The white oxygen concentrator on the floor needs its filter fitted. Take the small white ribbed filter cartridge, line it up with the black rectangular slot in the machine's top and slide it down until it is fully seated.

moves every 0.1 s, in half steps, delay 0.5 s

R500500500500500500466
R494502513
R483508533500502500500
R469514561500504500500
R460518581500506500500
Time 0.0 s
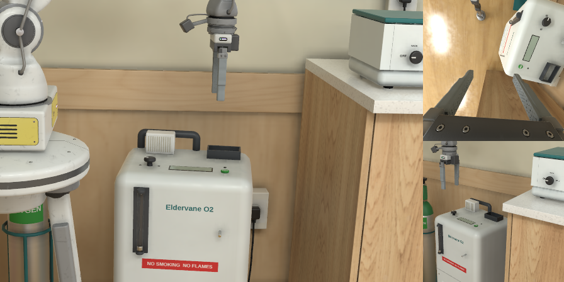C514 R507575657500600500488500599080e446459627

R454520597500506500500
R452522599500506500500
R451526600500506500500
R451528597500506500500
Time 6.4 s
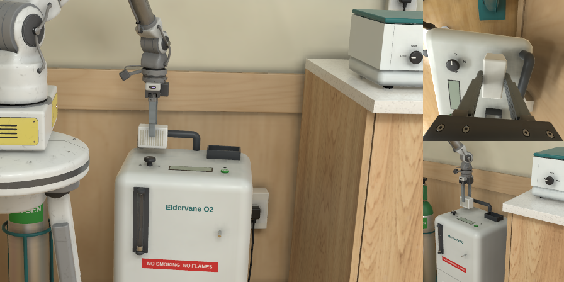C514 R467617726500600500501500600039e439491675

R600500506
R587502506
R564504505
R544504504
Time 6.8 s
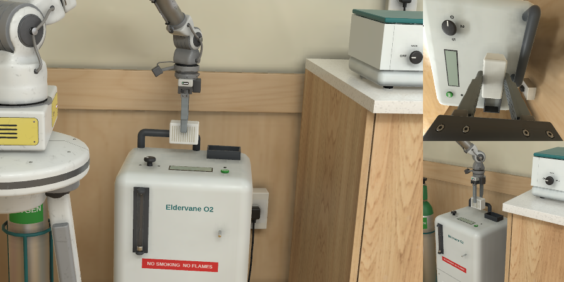C514 R488614728500600500502500600039e450498673

R521502503
hold
R500500500
hold
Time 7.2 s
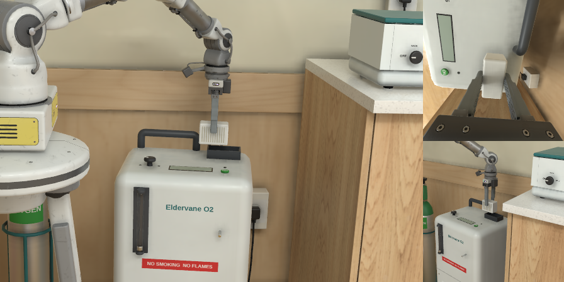C514 R508614729500600500503500600039e459511671

hold
R500506500
R498514499
R498520499
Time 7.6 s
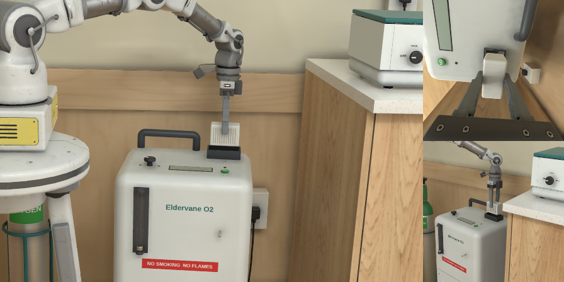C514 R514615729500600500503500600039e462517671

R500522500
R500526500
R500528500
R500524500
R499520502
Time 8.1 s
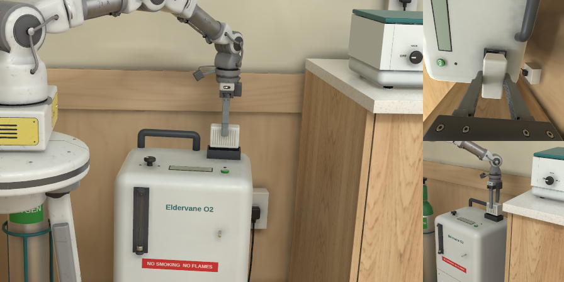C514 R514617729500600500503500600039e462518671

R500516500
R500510500
R500506500
hold
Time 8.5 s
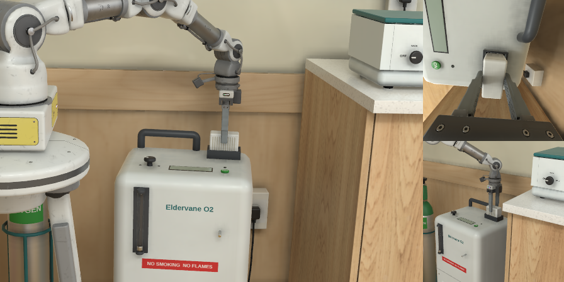C514 R514622729500600500503500600039e462521671

hold
R500500500
hold
hold
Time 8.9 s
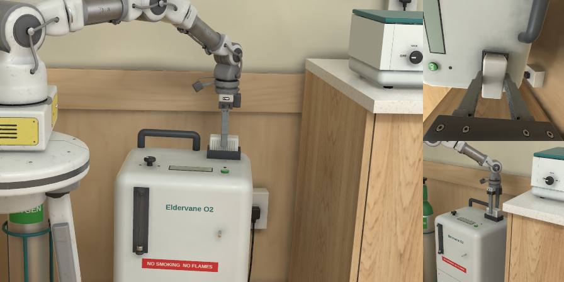C514 R514624729500600500503500600039e462524672

hold
R500500500500500500512
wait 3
R500494500500500500529
R500480500
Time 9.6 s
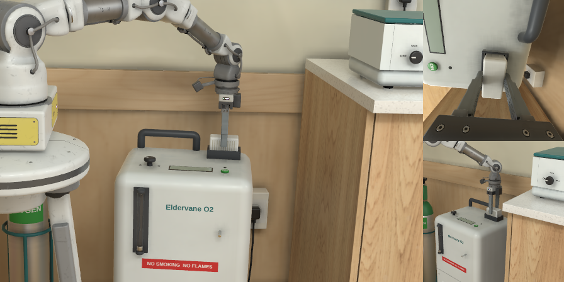C514 R514624729500600500503500600039e462524672

R500458500
R500434500
R500418500
R500410500
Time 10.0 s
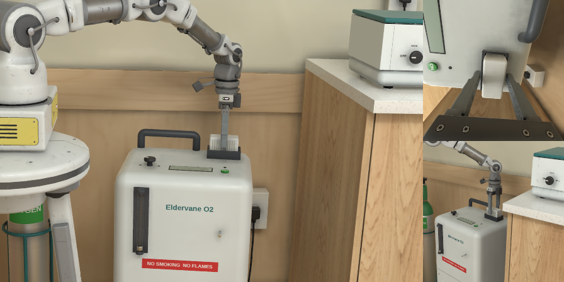C514 R514624729500600500503500600051e462524672

R500416500
R500430500
R498452499
R500476500
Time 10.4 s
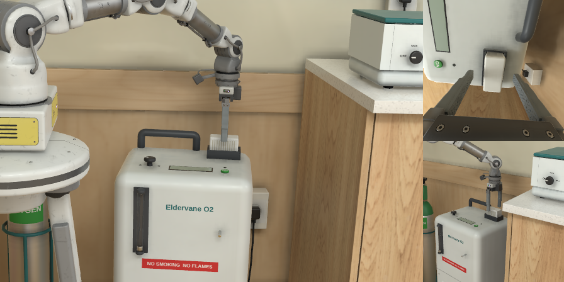C514 R514617729500600500503500600080e461518671

R500492500
hold
hold
hold
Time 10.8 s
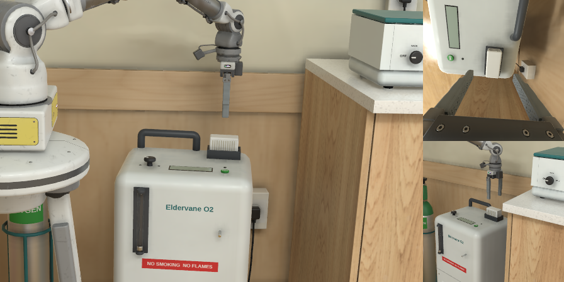C514 R514600729500600500503500600080e460508669

hold
hold
hold
hold
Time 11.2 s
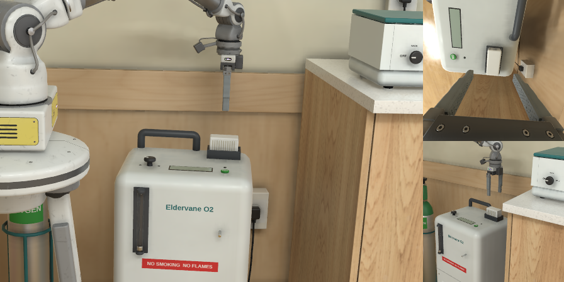C514 R514597729500600500503500600080e459506669

hold
hold
hold
hold
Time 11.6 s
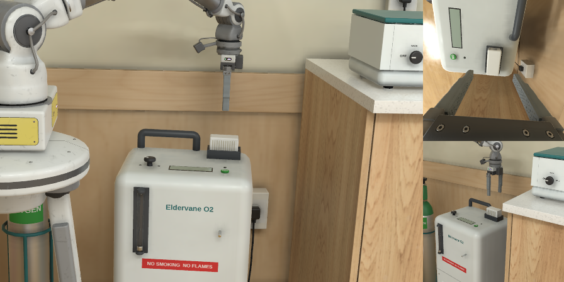C514 R514597729500600500503500600080e459506669

hold
hold
hold
hold
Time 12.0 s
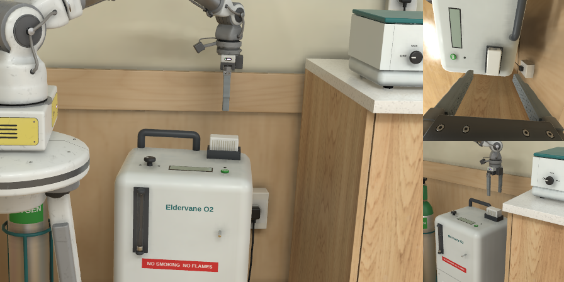C514 R514597729500600500503500600080e459506669

done
